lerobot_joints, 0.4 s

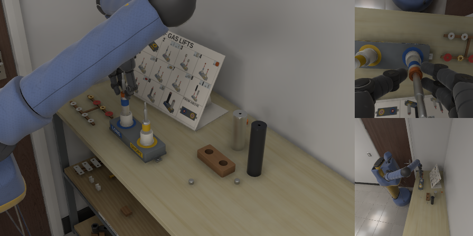R joints 127 25 -114 121 -63 24 98, 616 -24 184, 0 5 -100, 5 100 5, 22, tips 0 -23 177, 15 21 178, -15 23 178. Torso joints 551. Base. Camera -178 -1323 1114, 51 64 -57, 78 -62 0
{"j1.pos": 126.7, "j2.pos": 24.8, "j3.pos": -114.3, "j4.pos": 121.4, "j5.pos": -63.0, "j6.pos": 23.7, "j7.pos": 98.5, "grip.pos": 15, "thumb_x.pos": 0.0, "thumb_y.pos": -22.7, "thumb_z.pos": 176.6, "index_x.pos": 15.2, "index_y.pos": 20.6, "index_z.pos": 178.1, "middle_x.pos": -15.2, "middle_y.pos": 23.3, "middle_z.pos": 178.1, "t1.pos": 551.1, "forward.pos": 0.0, "left.pos": 0.0, "turn_left.pos": 0.0}

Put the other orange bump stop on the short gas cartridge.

{"j1.pos": 127.1, "j2.pos": 24.9, "j3.pos": -114.1, "j4.pos": 121.3, "j5.pos": -63.3, "j6.pos": 24.3, "j7.pos": 98.3, "grip.pos": 18, "thumb_x.pos": 0.0, "thumb_y.pos": -25.6, "thumb_z.pos": 176.5, "index_x.pos": 15.2, "index_y.pos": 24.7, "index_z.pos": 178.0, "middle_x.pos": -15.2, "middle_y.pos": 24.6, "middle_z.pos": 178.0, "t1.pos": 551.2, "forward.pos": 0.0, "left.pos": 0.0, "turn_left.pos": 0.0}
